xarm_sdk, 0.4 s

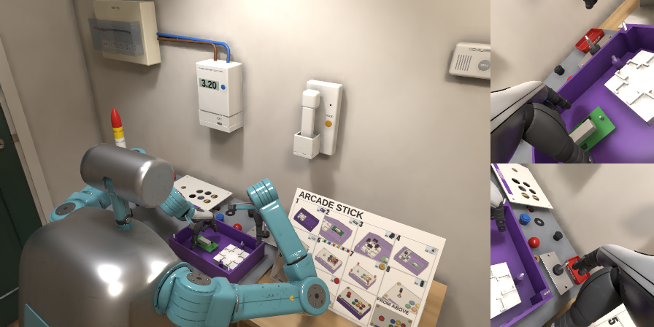R 503 -167 144, 0 0 -100, 91 42 0, 96, tips 15 -12 123, 21 106 124, 4 106 125. L 439 28 59, 0 1 -100, -100 4 0, 66, tips 15 9 124, 16 -103 125, 6 -42 80. Base. Camera -244 -657 842, 71 53 -46, 59 -81 -1
right.set_servo_cartesian([503.1, -166.5, 143.7, -179.8, 0.1, 114.7])
right.set_gripper_position(850)
right.move_thumb(15.0, -12.0, 123.1)
right.move_index(21.2, 105.7, 124.2)
right.move_middle(4.0, 106.3, 125.3)
left.set_servo_cartesian([438.8, 28.5, 59.4, -180.0, 0.3, -92.1])
left.set_gripper_position(587)
left.move_thumb(15.3, 8.6, 124.2)
left.move_index(15.8, -103.0, 124.7)
left.move_middle(6.3, -42.4, 79.5)
base.move(0.0, 0.0, 0.0)

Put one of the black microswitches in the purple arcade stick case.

right.set_servo_cartesian([508.1, -166.5, 149.2, -179.8, 0.1, 114.7])
right.move_index(21.2, 105.6, 124.3)
left.set_servo_cartesian([441.3, 33.8, 65.4, -180.0, 0.3, -92.1])
left.set_gripper_position(582)
left.move_thumb(15.1, 7.6, 124.7)
left.move_index(15.6, -100.2, 125.9)
left.move_middle(6.3, -43.5, 74.5)
base.move(-0.1, 0.2, 0.0)
